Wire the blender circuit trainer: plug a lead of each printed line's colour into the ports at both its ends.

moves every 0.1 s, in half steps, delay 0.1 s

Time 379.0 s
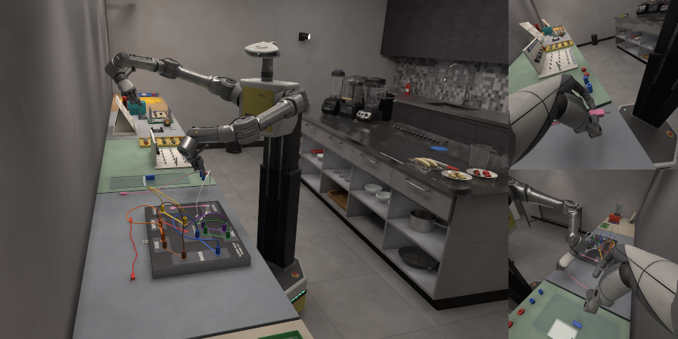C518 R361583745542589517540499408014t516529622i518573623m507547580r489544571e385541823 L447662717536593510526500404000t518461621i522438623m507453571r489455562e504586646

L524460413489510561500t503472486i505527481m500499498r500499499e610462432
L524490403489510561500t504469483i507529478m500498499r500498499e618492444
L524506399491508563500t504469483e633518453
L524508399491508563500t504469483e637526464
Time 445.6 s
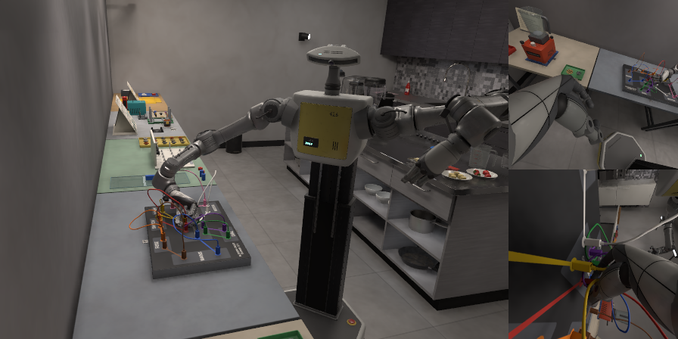C518 R444674588505560420600500506000t518539622i519562624m507548567r489547559e453618700 L621589515472573563568469566014t516471622i518427623m506453580r489456571e712540565

R500524500t504533482i507468477
R502524500t504533482
R502522498t504533482
R502522498t504533482
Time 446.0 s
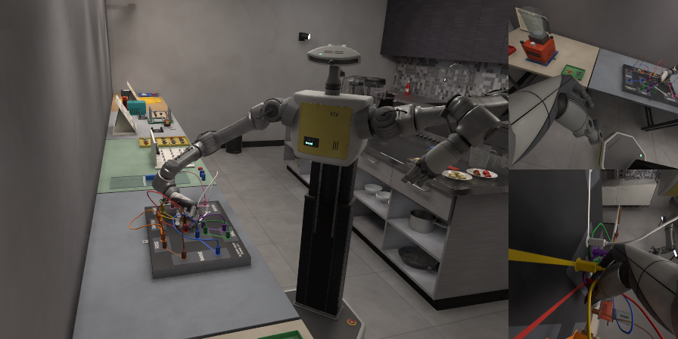C518 R444676588505559420600500507000t518539622i519562623m507548567r489547559e453620698 L622589516472573563568469566014t516471622i518427623m506453580r489456571e712540565

Rt504533482
Rt504533482
Rt504533482
R502520500t504533482
R502510502t504534482
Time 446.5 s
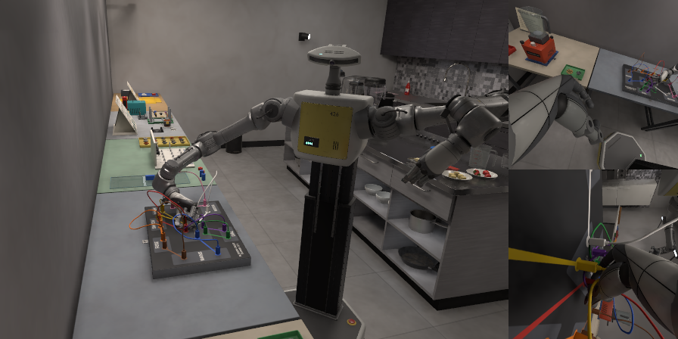C518 R444676588505559420600500507000t518539622i519562623m507548567r489547559e453620698 L622589516472573563568469566014t516471622i518427623m506453580r489456571e712541565

R502500502t504533482
R502496502t504533482
R502494502t504533482
R502496502t504533482
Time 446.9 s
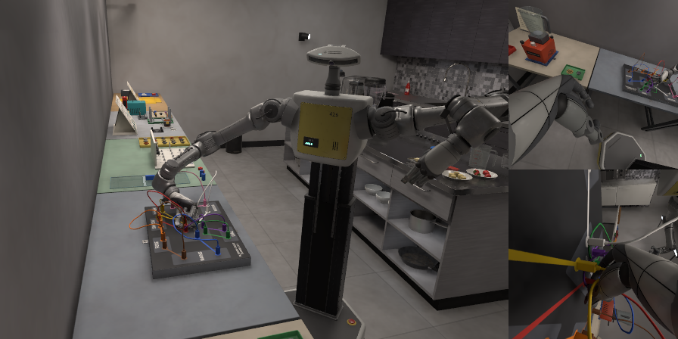C518 R444676588505560420600500507000t518539622i519562623m507548567r489547559e453619699 L621589515472573563568469566014t516471622i518427623m506453580r489456571e712541565

R502500502t504530484i507471480
R502502500t503526487i505475484m500501499
Rt502520491i504480489m500501498r500500499
Rt502520491m500501499
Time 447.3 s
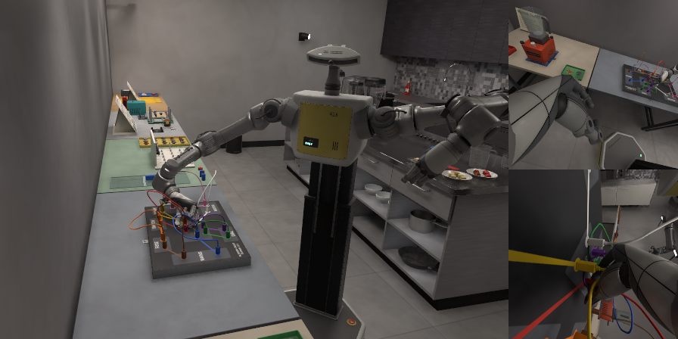C518 R444676588505560420600500506000t518539622i519562623m507549567r489547559e453619699 L621589515472573563568469566014t516471622i518427623m506453580r489456571e712540565

R502502502t502523490i504478487r500500501
Rt503527487i505474483m500499501r500500501
R500498502t504529485i506472481
Rt504529485
Rt504529485m500500501
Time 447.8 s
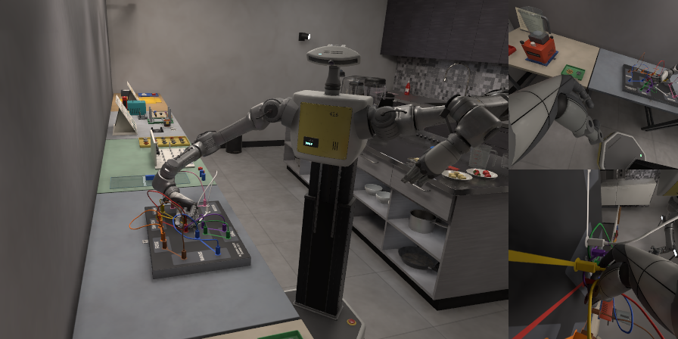C518 R444676588505560420600500506000t518539622i519562623m507549567r489547560e453619699 L621589515472573563568469566014t516471622i518427623m506453580r489456571e712540565

Rt504529485
Rt504529485
R502500500t503525487i505476484m500500501r500499501
R502502500t501511494i502490493m500499506r500498505
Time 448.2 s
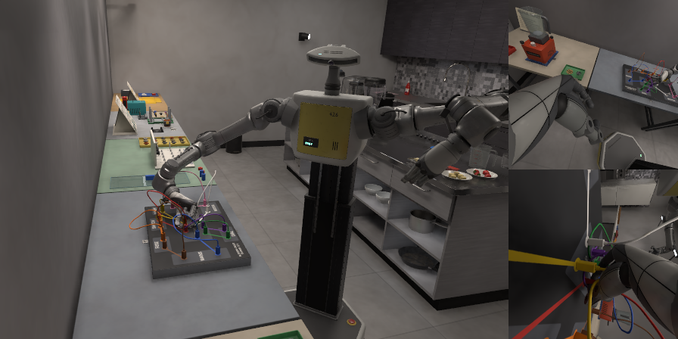C518 R444676588505560420600500506000t518539622i519562623m507549568r489547560e453619699 L621589515472573563568469566014t516471622i518427623m506453580r489456571e712540565

R502502502t499495499i499505499m500498509r500497509
Rt498490500i498510500m500500507r500499508
Rt498489501i498512501m500500503r500499506
Rt498491501i498510501m500500502r500499504
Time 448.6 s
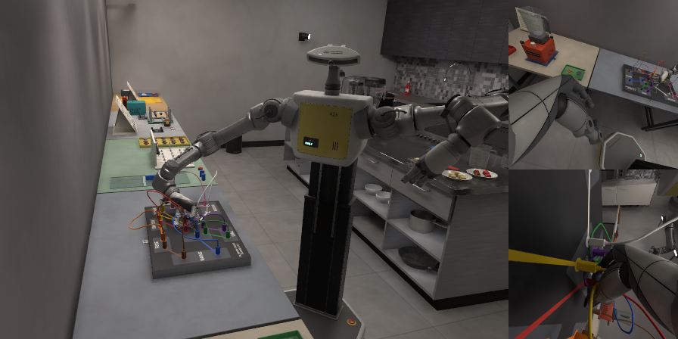C518 R444676588505560420600500506009t517533622i518568623m507547576r489545568e453619699 L621589515472573563568469566014t516471622i518427623m506453580r489456571e712540565

Rt500497501i499507501m500500502
Rt500501500m500500504
Ri499502501m500500503
Ri500499500
